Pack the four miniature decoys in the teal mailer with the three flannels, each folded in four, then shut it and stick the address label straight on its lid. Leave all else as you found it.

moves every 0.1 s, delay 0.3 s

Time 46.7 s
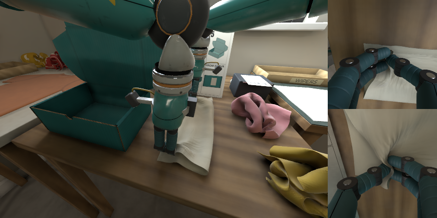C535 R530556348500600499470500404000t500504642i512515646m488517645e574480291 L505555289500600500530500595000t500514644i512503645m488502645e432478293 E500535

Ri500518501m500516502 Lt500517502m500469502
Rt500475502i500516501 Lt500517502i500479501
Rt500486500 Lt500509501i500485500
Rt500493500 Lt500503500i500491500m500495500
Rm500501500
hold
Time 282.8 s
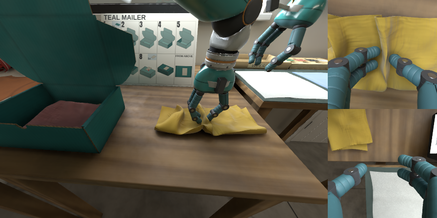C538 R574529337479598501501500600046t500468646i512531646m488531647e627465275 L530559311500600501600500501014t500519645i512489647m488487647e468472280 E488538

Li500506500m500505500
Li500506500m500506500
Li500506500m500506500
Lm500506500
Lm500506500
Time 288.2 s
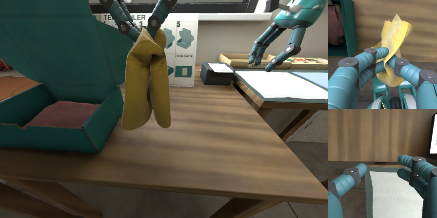C538 R574529337479598500501500600046t500468646i512531646m488531647e627465274 L491508301500600500600500492000t500514644i512501646m488501644e423434275 E488538

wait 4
L495504501502501500500
L489507502503501500500
L483511503504500500500
L480513503505499499500
L478515503506500499500
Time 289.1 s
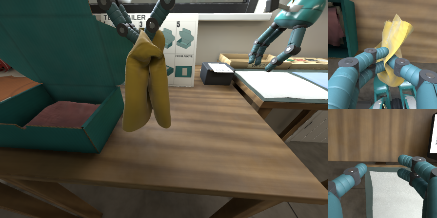C538 R571528338479598501501500600046t500468646i512531646m488531647e623464275 L487508302500600502600500491000t500514644i512501646m488501644e419433276 E488538

L477515503505500499500
L477514503503500498500
L477514503502500497500
L477514503501500497500
L477514503500500497500
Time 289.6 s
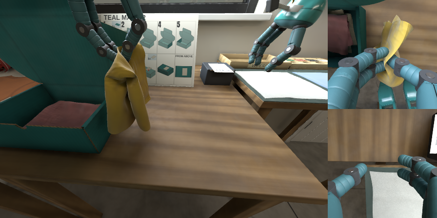C538 R574529337479598500501500600046t500468646i512531646m488531647e627465274 L479516303502599510600499492000t500514644i512501646m488501644e412436272 E488538

L477513503500500496500e478507488
L476513503500500496500
L476514502499500496500
L477514502499500496500
L477514502500500495500
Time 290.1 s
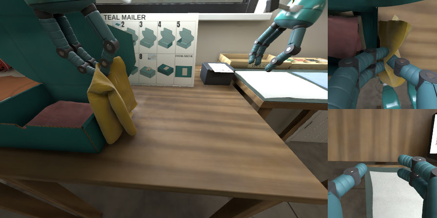C538 R574529337479598500501500600046t500468646i512531646m488531647e627465274 L467523305508599512599493492000t500514644i512501646m488501644e400441266 E488538

L477513502500500495500
L477514502500500495500
L477514502500500495500
L476514502499500495500
L476514502499500495500
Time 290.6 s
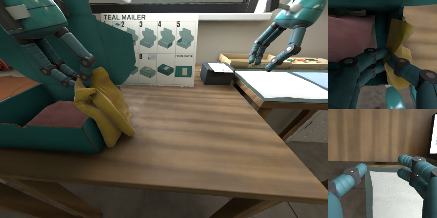C538 R574529337479598501501500600046t500468646i512531646m488531647e627465274 L454530306517598511598484492000t500514644i512501646m488501644e389447259 E488538

L477514502500500495500
L478514502500500495500
L478515501500500496500e492507490
L478516501500500498500
L480516502500500499500
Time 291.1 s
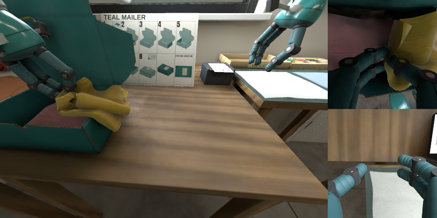C538 R574529337479598500501500600046t500468646i512531646m488531647e627465274 L442538308526596510596475492000t500514644i512501646m488501644e381453251 E488538

L480518501
L480517502500500503500
L481516501500500506500
L486511501501500509500
L489507501501500511500
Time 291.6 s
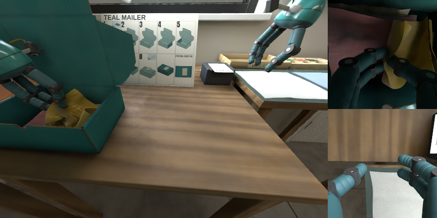C538 R574529337479598500501500600046t500468646i512531646m488531647e627465274 L431547308529595510596472492000t500514644i512501646m488501644e377458246 E488538

L493503501501500510500
L495502501501500507500
L498501500500500504500
hold
hold
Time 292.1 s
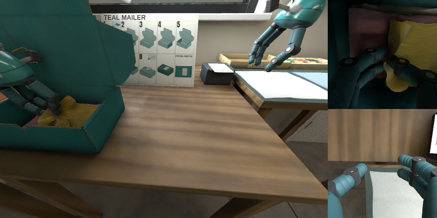C538 R574529337479598500501500600046t500468646i512531646m488531647e627465274 L424552309513598511599488492000t500514644i512501646m488501644e378458248 E488538

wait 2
L498499501501500501500
L497497501
L496495501502500502500
L495494502502499503500
L494497502502499504500
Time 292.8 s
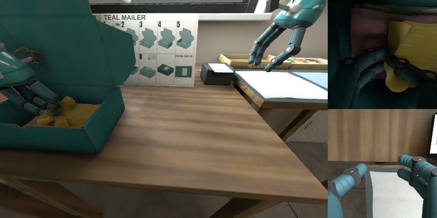C538 R574529337479598500501500600046t500468646i512531646m488531647e627465274 L424552309511599512599490492000t500514644i512501646m488501644e379458249 E488538

L493500502503500504500
L494502502502501504500
L495504502501500503500
L496504502501500502500
L497503501501500501500
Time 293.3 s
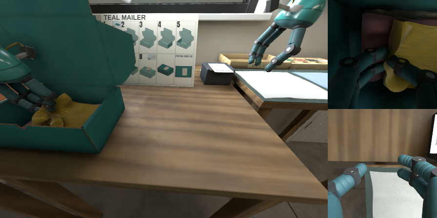C538 R574529337479598500501500600046t500468646i512531646m488531647e627465274 L421550310505599516600496492000t500514644i512501646m488501644e378456248 E488538

hold
hold
hold
hold
hold
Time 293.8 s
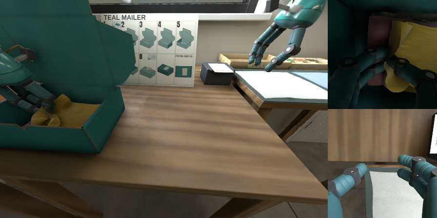C538 R574529337479598500501500600046t500468646i512531646m488531647e627465274 L419551311502598517600500492000t500514644i512501646m488501644e379457249 E488538

L501500500i500514492m500511494
L502499500t500488496i500505496m500502498
L503499500t500497500i500491500m500491501
L503499500t500501501i500486501m500486502
L502498500t500506502i500482501m500482502
L502497500t500507502i500485501
L501496500i500493501m500493501
L500494500500500501500t500502500i500498500
